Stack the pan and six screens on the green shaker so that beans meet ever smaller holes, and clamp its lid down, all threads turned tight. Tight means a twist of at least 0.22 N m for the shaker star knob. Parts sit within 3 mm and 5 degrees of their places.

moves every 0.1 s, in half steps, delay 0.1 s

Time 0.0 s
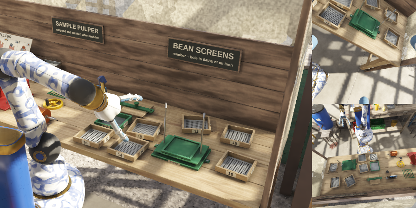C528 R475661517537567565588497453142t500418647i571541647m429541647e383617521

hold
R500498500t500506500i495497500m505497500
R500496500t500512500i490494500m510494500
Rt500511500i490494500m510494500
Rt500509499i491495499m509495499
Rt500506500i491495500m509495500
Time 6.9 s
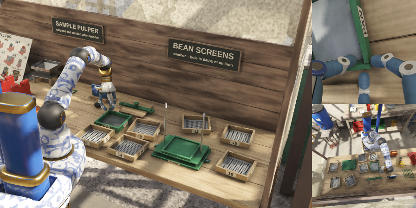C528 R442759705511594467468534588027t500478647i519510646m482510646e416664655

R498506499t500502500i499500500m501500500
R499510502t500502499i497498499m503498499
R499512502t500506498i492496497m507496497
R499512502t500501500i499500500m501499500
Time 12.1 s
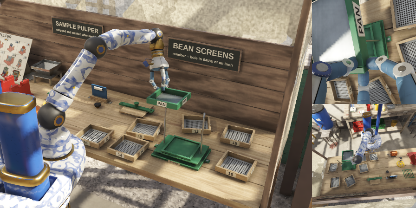C528 R516695640516585449473553580010t500485646i511506645m489506645e441640623

R563524444496502499500
R546550472
R530574500498500499500
R518594519t500520488i483487488m518487488
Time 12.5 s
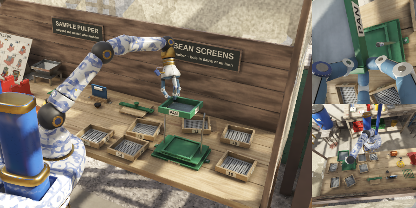C528 R526705633515584448473554580010t500485646i511506645m489506645e448645622

R515602524
R513602528
R511596527
R509578522
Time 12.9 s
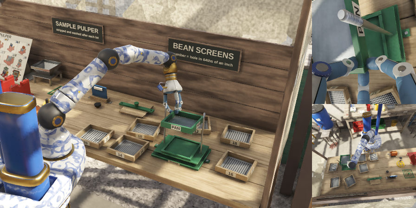C528 R529726638515584448473554580010t500485646i511505645m489506645e453656627

R505554515
R502526507
R499508502
hold
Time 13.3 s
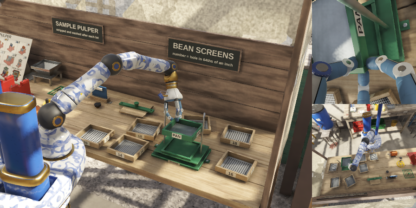C528 R530734640515584449473554580010t500485646i511505645m489505645e455660629

hold
hold
R500498500
R500508500500500500500
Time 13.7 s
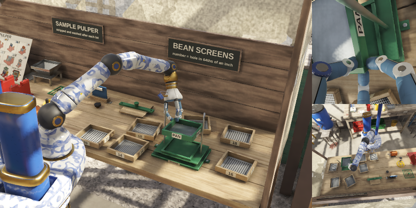C528 R530734640516584449473554580010t500485646i511505645m489505645e455660629

R499526502504500499500
R501540503508500501500
R501544503510500502500m517487488
R499546502510500502500
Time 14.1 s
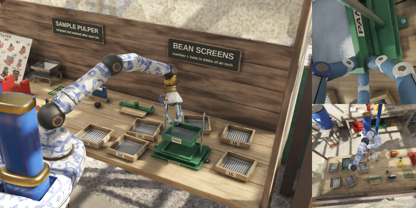C528 R531742641515587453472549583010t500485646i511505645m489505645e456661628

R499544504510498502500
R499536504508498501500
R500522500504500499500
R501510498
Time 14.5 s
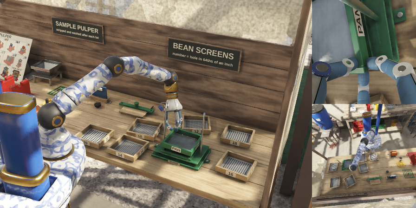C528 R530750641514590459471543585010t500485646i511505645m489505645e457662627

R501504496
R502502494
R501500492
R502502494496500499500
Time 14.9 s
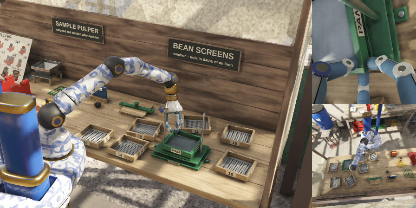C528 R531751640514590460471543586010t500485646i511505645m489505645e457662627

R500506500494500498500i484487489m516486488
R499508502492500497500
R499506502
R500504500498500499500t500511495i492493495m508493495
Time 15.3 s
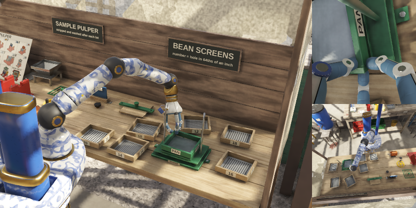C528 R531752640515589457472546584010t500485646i511506645m489505645e457664628

Rt500501500i499500500m501500500
Rt500499500i501501500m499501500
Rt500498500i502501500m498501500
Rt500498499
Rt500498499i503501500m498501500
Rt500492500i509505501m491505501
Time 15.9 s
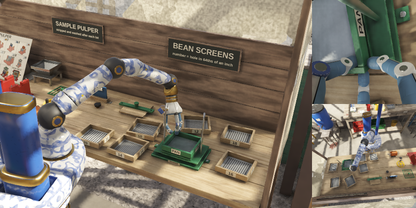C528 R531752640515589457472546584015t500482646i513507645m487507645e457664628

Rt500491500
Rt500494501i507504501
Rt500499500m497502500
R500498500m499501500
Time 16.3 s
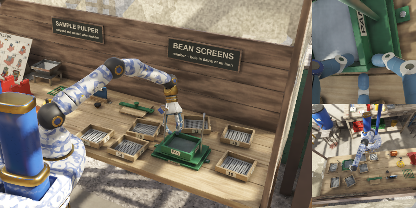C528 R531752640515589457472546584033t500474646i521512646m479511646e457664628

R500494500t500501500
R501492498
hold
hold
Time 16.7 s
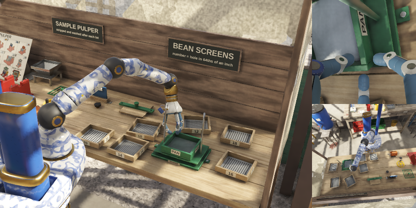C528 R531751640515589457472546584034t500475646i522512646m479512646e457663628

hold
R497470501
R494440504500502500500
R485422512504512495500
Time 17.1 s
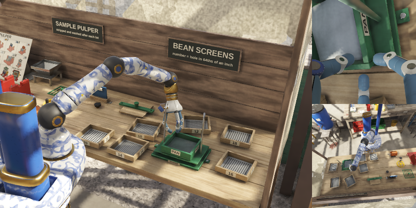C528 R530745640515589457472546584034t500475646i522512647m479512646e456660627

R475422521507524488500
R468420529507532486500
R466420530507534486500
R466422530507534486500
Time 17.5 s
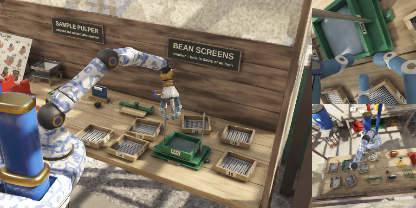C528 R525729646515590459494542590034t500475646i522512647m479512646e449652628

R466422530507534486500
R466422530507534486500
R466428528507534486500
R466436528507534486500
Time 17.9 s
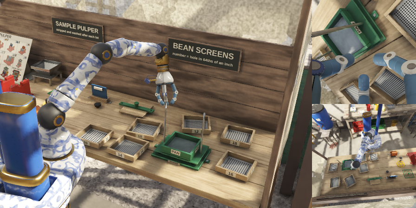C528 R517713652516590461522536591034t500475646i522512647m479512646e443646628

R466446530507534488500
R466458530507534488500
R466468530507534486500
R466480530507534486500
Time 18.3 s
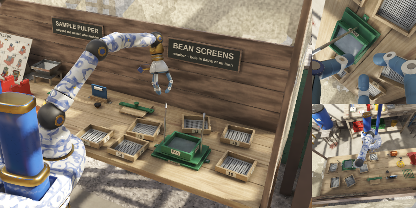C528 R511704658516591462544528585034t500475646i522512647m479512646e439644629

R468490529509534488500
R468500529509534488500
R466510528509534486500
R466522528507534486500
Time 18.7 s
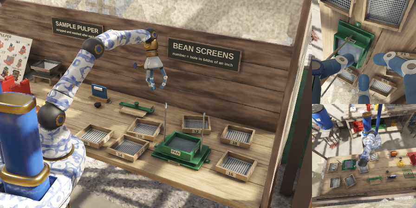C528 R503703665516592464568516571034t500475646i522512647m479512646e434643632

R468532529507534488500
R468546529509534488500
R468556529509534488500
R466566528509536488500
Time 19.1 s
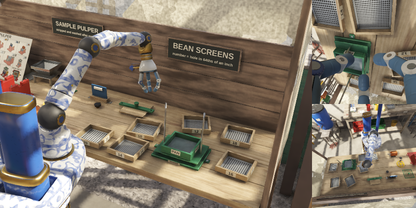C528 R497712671516592465585505553034t500475646i522512647m479512646e430644636

R468574529509536488500
R469578527509534488500
R469578527509534488500
R468580529509534488500
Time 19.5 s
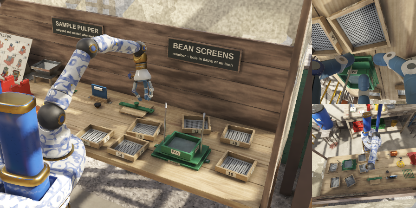C528 R490728677515593467595495530034t500475646i522512647m479512646e426648641

R468580529509534488500
R469578527509534488500
R472572526508532490500
R478558520507526492500
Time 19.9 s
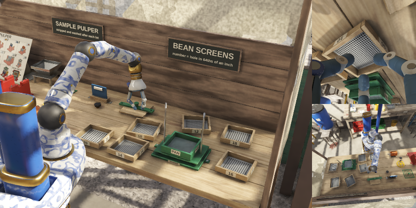C528 R484745683516594468599485505034t500475646i522512647m479512646e423655647

R484540514506518496500
R491520507503510497500
hold
hold
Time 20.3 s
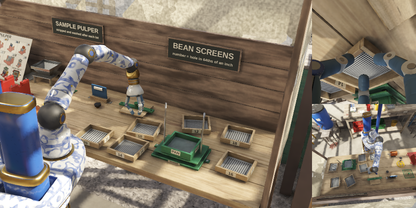C528 R482750685515594469598483496034t500475646i522512647m479512646e422657649

hold
hold
R500520500500496500500t500502500i498500500m501500500
R502538501500494500500t500503499i495498498m504498499
R502546501t500502500i499500500m501500500
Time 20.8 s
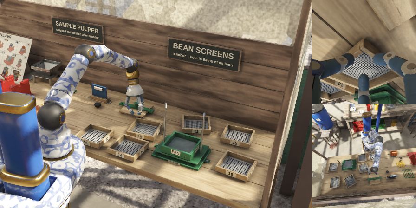C528 R482753685516594469598483498032t500476646i521512646m479512646e423659650

R500538500t500503499i495497498m504498498
R500524500t500501501i500500501m500500501
R500512500t500504501i498498501m502499501
R500508500i498499501m502499501
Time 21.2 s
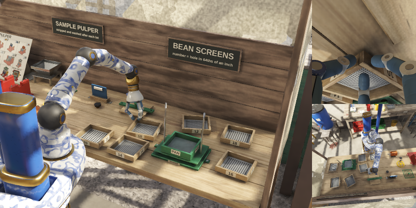C528 R482760685516594470598483499026t500478646i518511646m482511646e423662652

R500508500t500503499i497498499m503498499
R499510502t500509496i489494495m511494495
R499512502t500501500i499500500m501499500
R499508502t500498501
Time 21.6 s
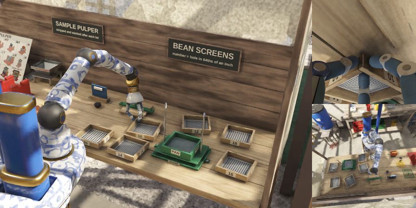C528 R482762685516594470598483499014t500485645i512507644m487508644e423663652

R500504500t500499501i501500501m500500501
Rt500498501i502501501m499501501
Rt500502501i499499501m501500501
Rt500504501i497498501m503499501
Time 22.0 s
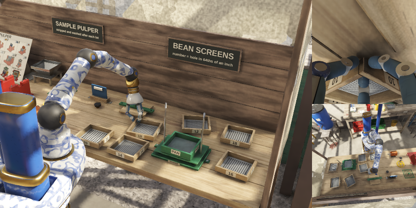C528 R482763685516594470598483499018t500482646i514508646m485508646e424663652

Rt500505500m504498500
Rt500506500i495497500m505497500
Rt500503499i498499499m502499499
Rt500508496i491495495m509495495
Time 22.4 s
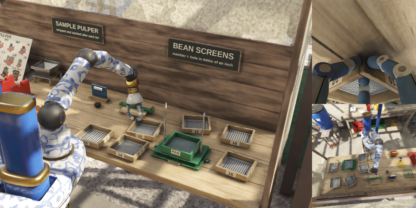C528 R482762685516594470598483499013t500486648i512507648m487508648e423663652

Rt500513493i484491490m516491490
Rt500516491i481488487m520488487
R500496500
R500490500t500514492i482489488
R500484500498500499500
R500478500492500497500
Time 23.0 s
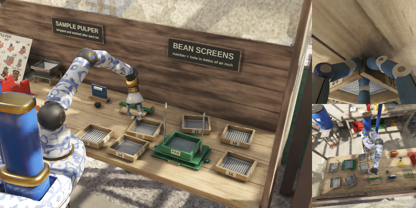C528 R482761685516594470598483499009t500488646i511507646m488507647e423663652

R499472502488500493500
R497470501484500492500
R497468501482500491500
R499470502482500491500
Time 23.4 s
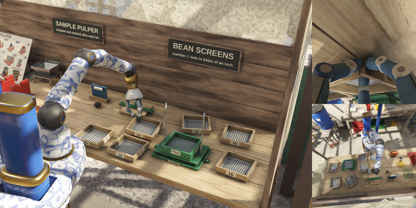C528 R482755686521590461598478501009t500490645i510505645m486508648e421665654

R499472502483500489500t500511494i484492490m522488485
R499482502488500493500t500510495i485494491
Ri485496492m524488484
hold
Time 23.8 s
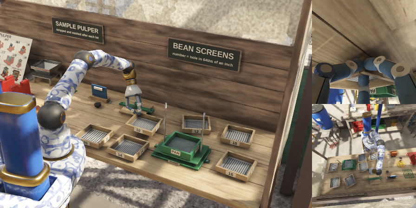C528 R482751686524585454597474503008t500491644i509504644m485508649e420667655

hold
R500468500498500499500t499511494i482495489m528485480
R500434500t499516491i476491484m534481473
R500404500499502497500t499517490i475491483m535481471
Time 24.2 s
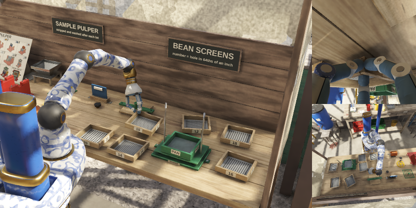C528 R482745686524585453597474503007t500492644i508504644m484509649e419665654

R498392499497502497500t499516490i474491482
R501386498497502497500t499516491m535481470
R503382497497504497500t499515491m536481470
R510384489t499515492i474492483
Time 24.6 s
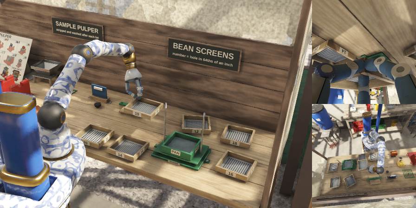C528 R482722686525584453596472501007t500492644i508505644m484508649e419656650

R519390482496504499500t499515492
R535400468t499515492m536481469
R549410454497504497500t499514492
R565430438497504497500t499514492
